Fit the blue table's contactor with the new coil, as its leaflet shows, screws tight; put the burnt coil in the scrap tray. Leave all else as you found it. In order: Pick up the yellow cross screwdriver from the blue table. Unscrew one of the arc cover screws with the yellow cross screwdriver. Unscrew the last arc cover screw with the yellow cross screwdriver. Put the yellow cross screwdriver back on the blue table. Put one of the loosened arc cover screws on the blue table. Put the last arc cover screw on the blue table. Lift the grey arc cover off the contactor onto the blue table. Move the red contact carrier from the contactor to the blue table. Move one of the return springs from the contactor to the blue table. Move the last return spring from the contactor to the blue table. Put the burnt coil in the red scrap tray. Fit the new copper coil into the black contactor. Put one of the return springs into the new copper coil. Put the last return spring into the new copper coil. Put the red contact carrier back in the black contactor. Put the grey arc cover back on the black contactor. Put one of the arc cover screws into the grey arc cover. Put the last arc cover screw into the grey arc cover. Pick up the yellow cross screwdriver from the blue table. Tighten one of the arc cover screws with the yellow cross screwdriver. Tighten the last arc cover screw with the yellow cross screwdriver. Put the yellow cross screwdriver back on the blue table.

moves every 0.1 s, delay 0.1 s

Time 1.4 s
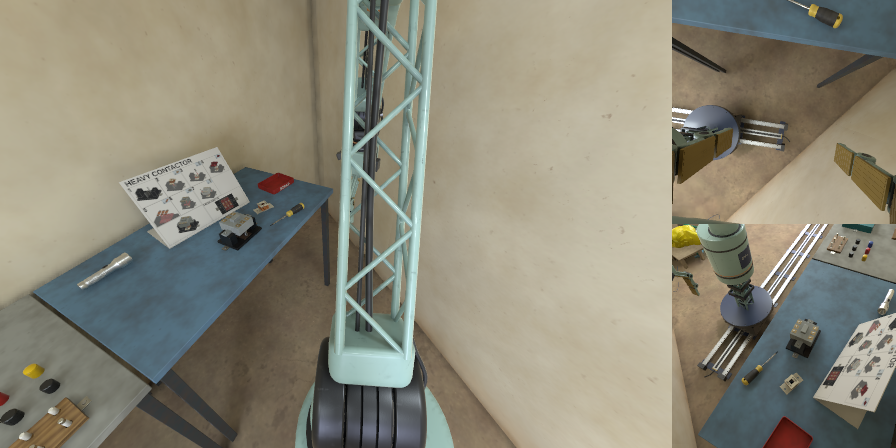C539 R520636444500600500542500591176e514464365 E435539

hold
R497500500
R494500500
R486499500
R478499499
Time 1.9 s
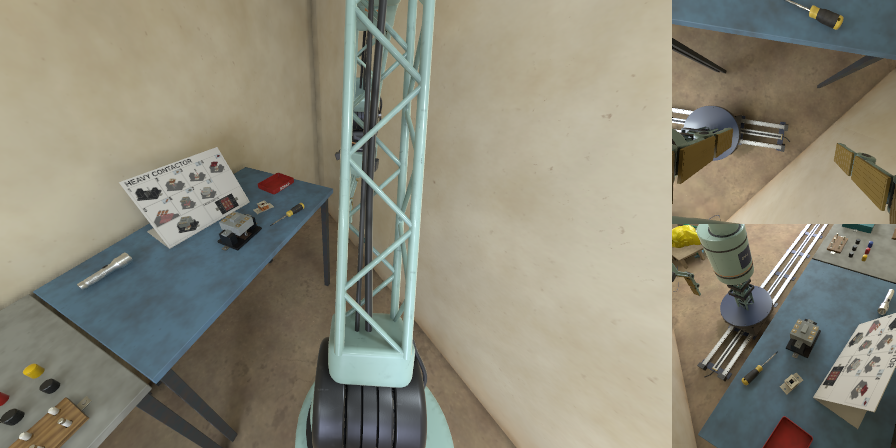C539 R517636444500600500543500590176e513464365 E435539

R468499498
R460499498
R452499498
R445499497
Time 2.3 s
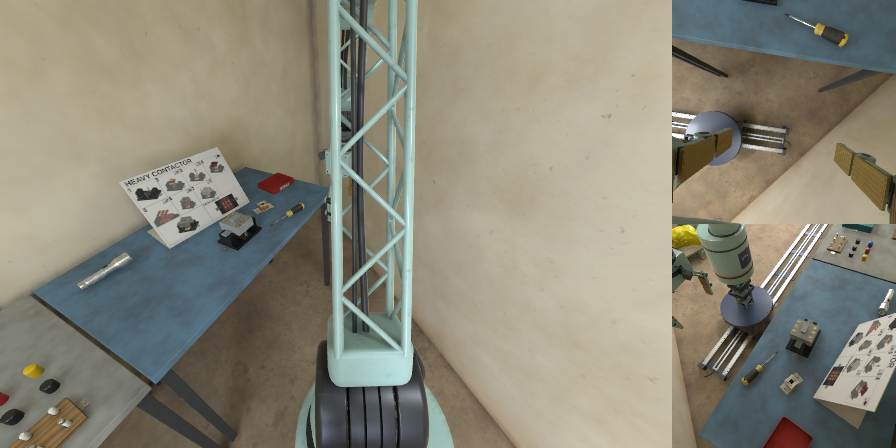C539 R500636443501600500543499590176e503464364 E435539

R442499497
R441499497
R441499497
R441499497
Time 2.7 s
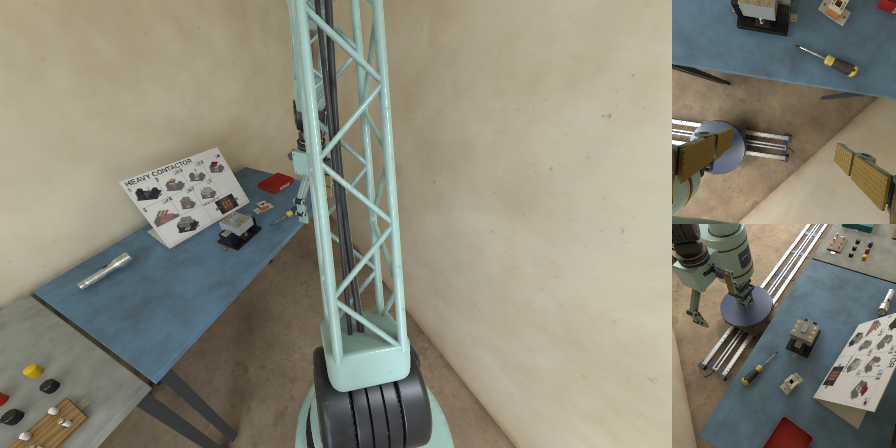C539 R474635442502600500543499590176e490464363 E435539

R441499497
R441499497
R441499497
R441499497
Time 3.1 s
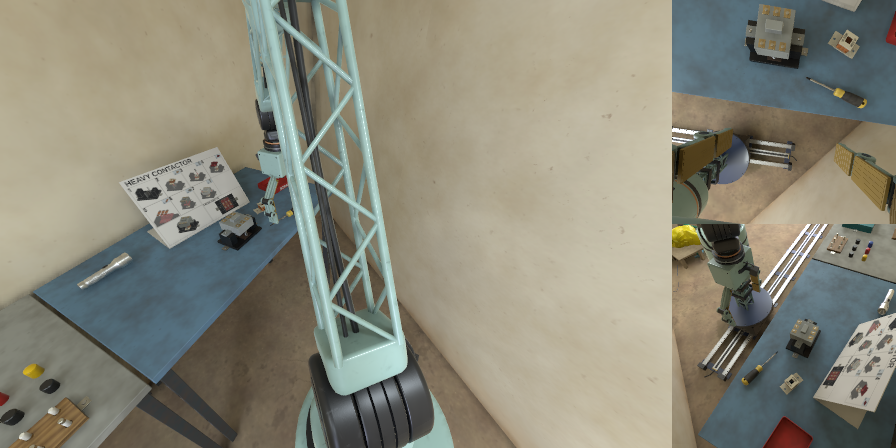C539 R448635441502600500543499590176e476466363 E435539

R444499497
R450499498
R458500498
R467500498
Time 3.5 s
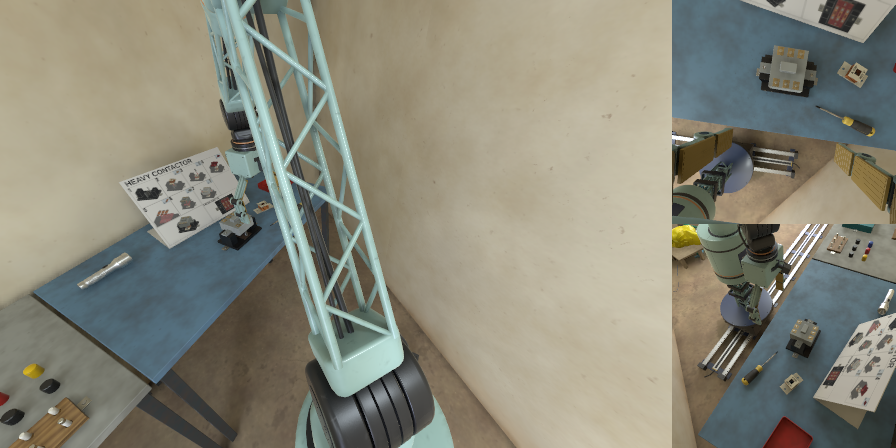C539 R426634440502600500543499590176e465470363 E435539

R477500499
R486500500
R493501500
hold
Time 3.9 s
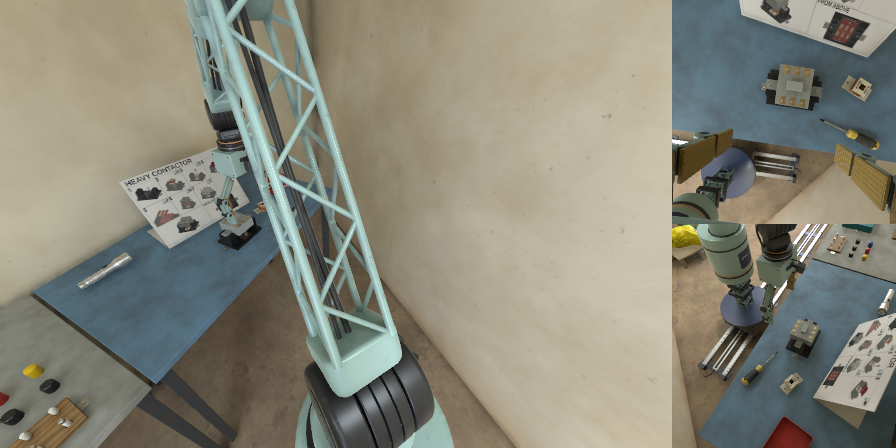C539 R419634440501600500543499590176e461471363 E435539

R500500500
hold
hold
hold
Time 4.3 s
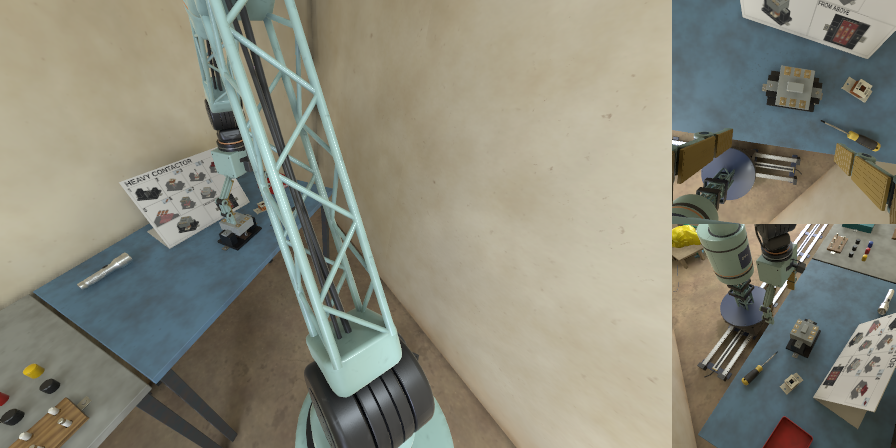C539 R419634440500600500543500591176e462471363 E435539

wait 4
B500498500
B500492500
B500484500
B499475500
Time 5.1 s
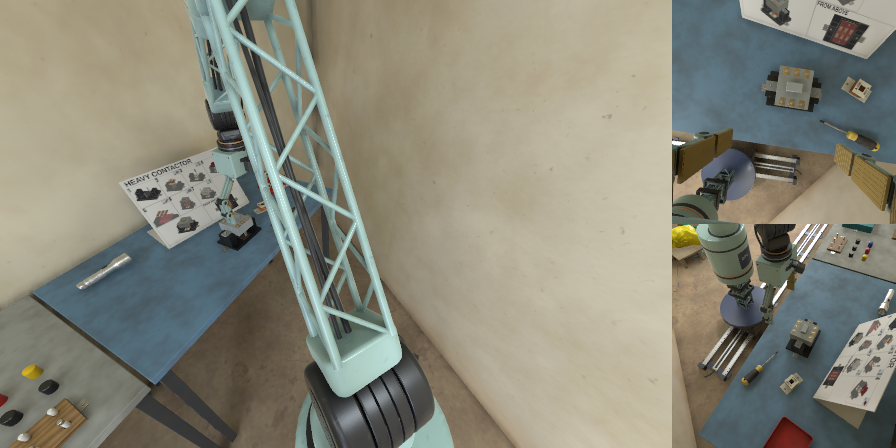C539 R419634440500600500543500591176e462471364 E435539

B499467500
B500460501
B499454501
B499449500
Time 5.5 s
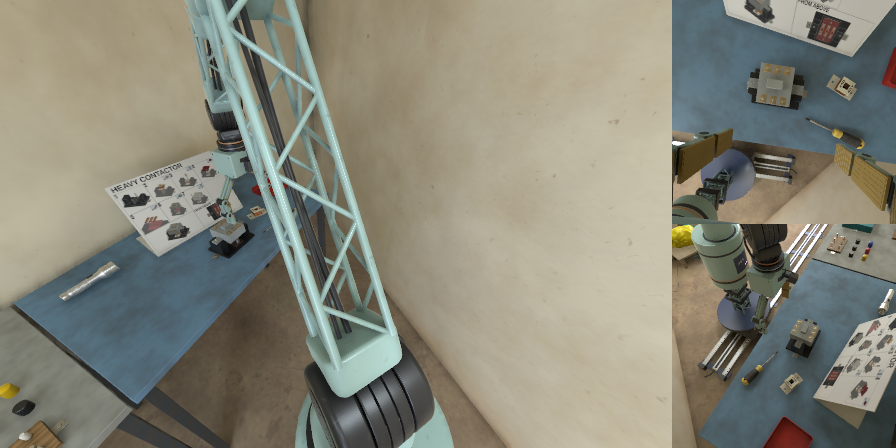C539 R419634440500600500543500591176e463471365 E435539

B499444500
B499440501
B499437501
B499435500
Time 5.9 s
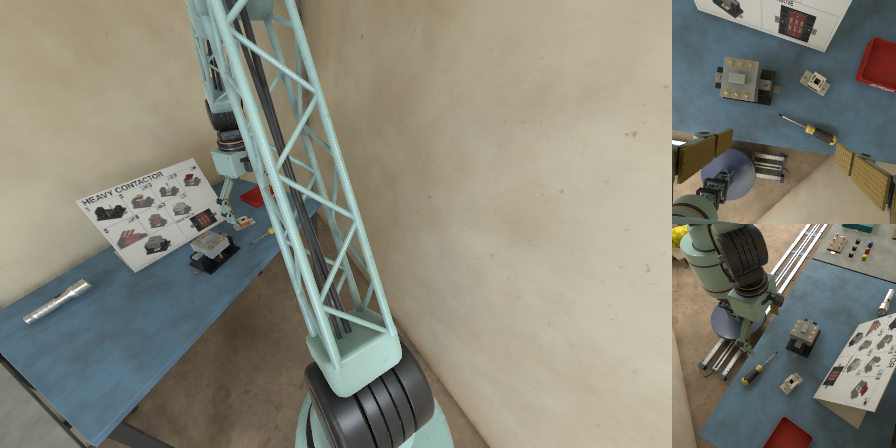C539 R419634440500600500543500591176e463471366 E435539

B499434500
B498435501
B499437501
B499440500
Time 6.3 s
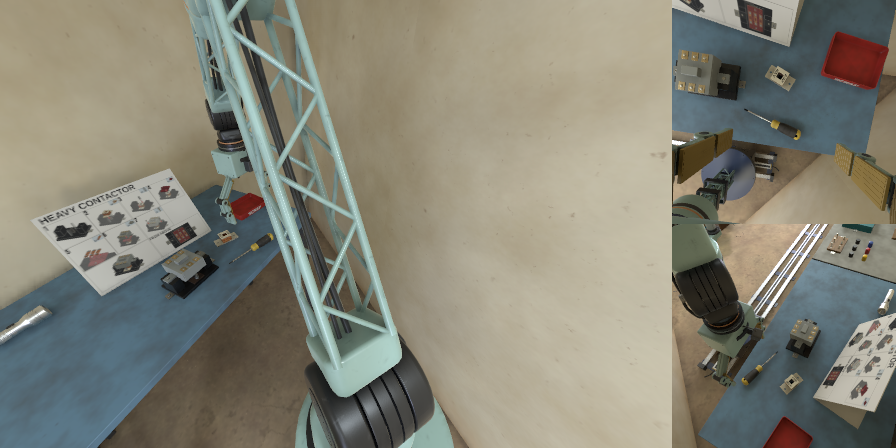C539 R419634440500600500543500591176e463471366 E435539

B498443500
B499448500
B500454501
B499461501
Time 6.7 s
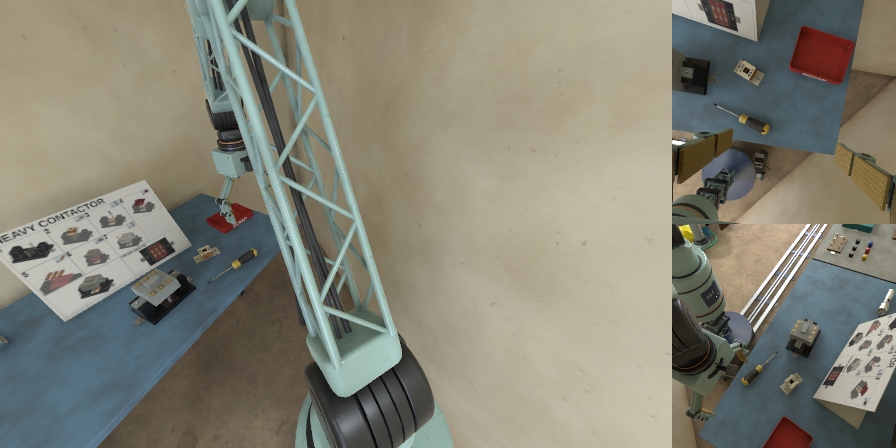C539 R419634439500600500543500591176e463471365 E435539

B499467500
B500475500
B500486500
hold
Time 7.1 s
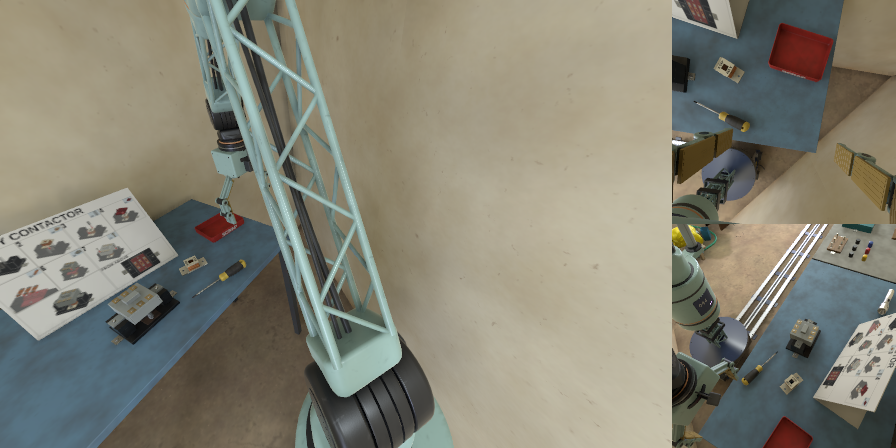C539 R419634439500600499543501591176e462471363 E435539

hold
hold
hold
hold
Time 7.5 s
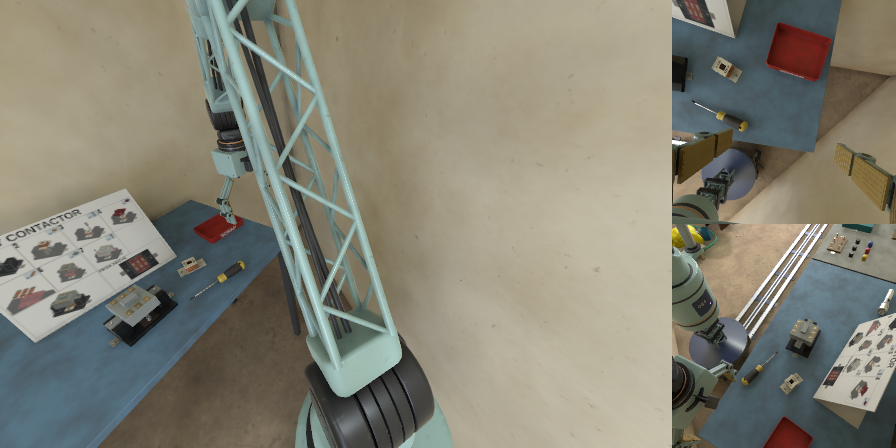C539 R419634440500600500542500591176e462471363 E435539

E510500
E534499
E567499
E598498
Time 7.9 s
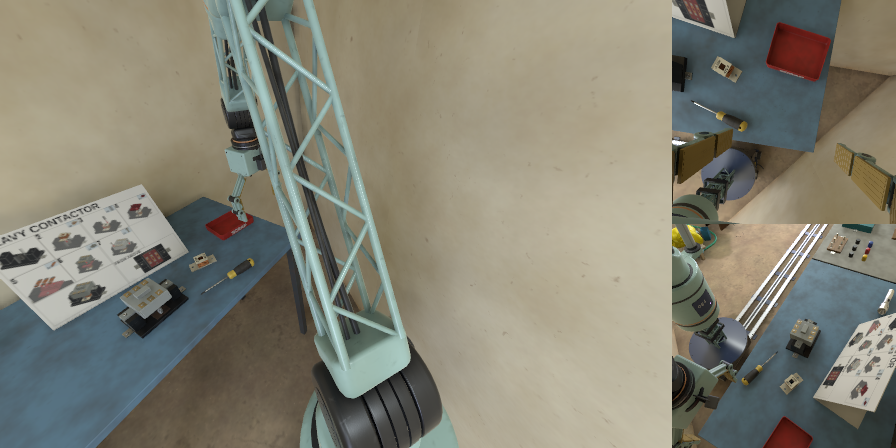C539 R445634447500600500553500585176e478471366 E442539

E618498
E622498
E609498
E581498
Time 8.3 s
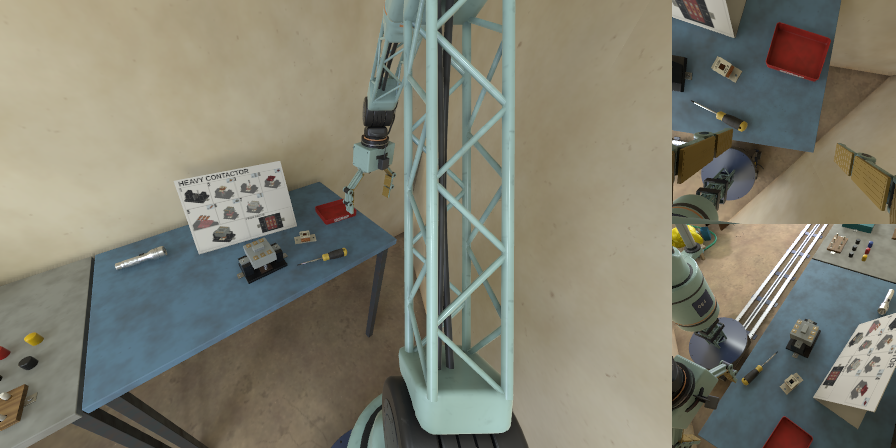C538 R569634442500600500590500544176e554471355 E474538

hold
hold
hold
hold
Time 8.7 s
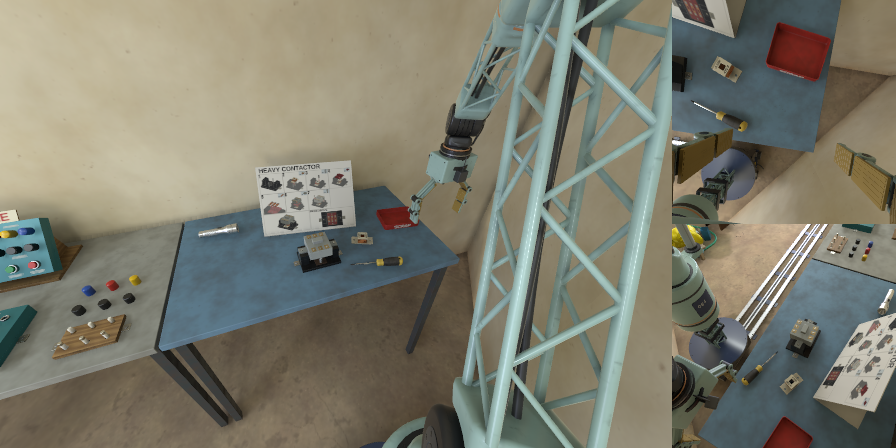C538 R592635433500600500594500534176e568471348 E480538

hold
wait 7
R497502499500504503460
R494505497499509506460
R490509495498517511460
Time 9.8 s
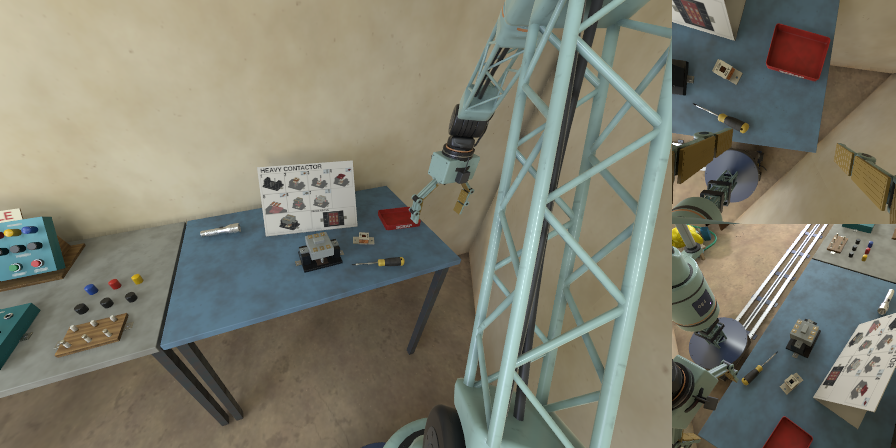C538 R591636432496600500596504527172e569472349 E480538

R484511493496524516460
R482513492494527519460
R481514492493528521460
R481515491490528521460
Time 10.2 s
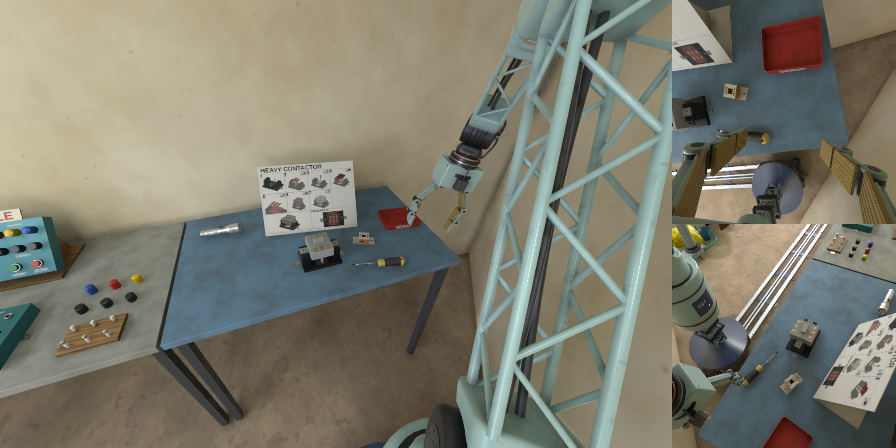C538 R583641429471596498595528487126e578476352 E480538

R481514491488528521460
R481514492486527521460
R481514491484525522460
R481514491482524522473
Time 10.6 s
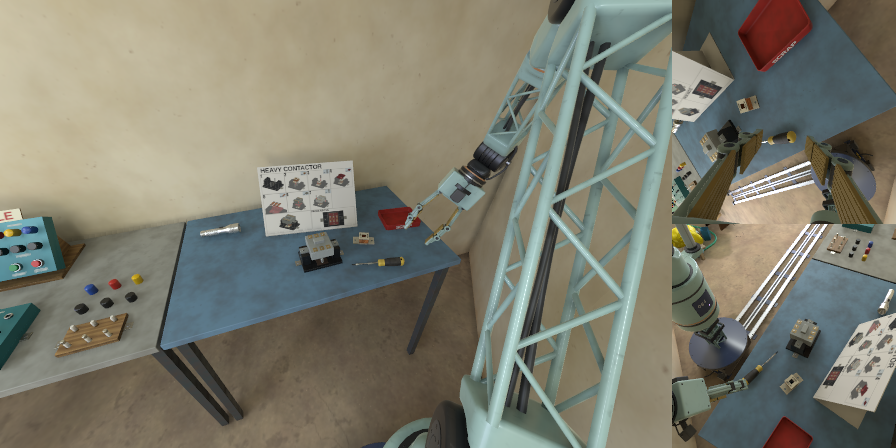C538 R574647425444583497570545444068e590486360 E480538

R481514491480523521500
R480514491478522521500
R481515491477520521500
R481515491476518521500
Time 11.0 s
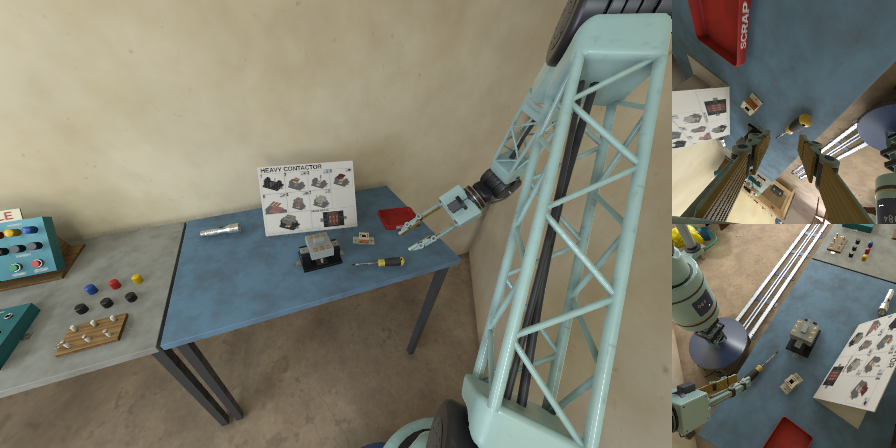C538 R566654421422562496533536413056e602501369 E480538

R481514491475516520500
R482515491474514519500
R484516492476511518500
R490516495485507512500
